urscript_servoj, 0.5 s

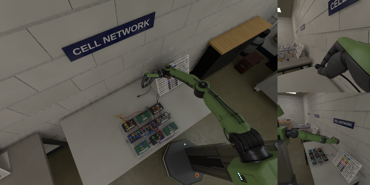R joints -12 75 33 61 113, 400 -697 1225, 67 42 -61, 74 -46 49, 0, tips 17 36 124, 16 59 125, 6 45 63, -11 43 56. Torso joints 927. Base. Camera 584 -256 2116, -13 -40 -91, -96 27 2
servoj([-0.2098, 1.3029, 0.5691, 1.0646, 1.9767])
rq_move(254)
set_thumb([0.017, 0.036, 0.124])
set_index([0.016, 0.059, 0.125])
set_middle([0.006, 0.045, 0.063])
set_ring([-0.011, 0.043, 0.056])
set_torso([0.927])
set_base([0.000, 0.000, 0.0000])

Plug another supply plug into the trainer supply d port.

servoj([-0.2839, 1.2721, 0.5955, 1.2723, 1.6210])
rq_move(255)
set_thumb([0.017, 0.043, 0.123])
set_index([0.017, 0.052, 0.123])
set_middle([0.006, 0.045, 0.064])
set_ring([-0.011, 0.043, 0.057])
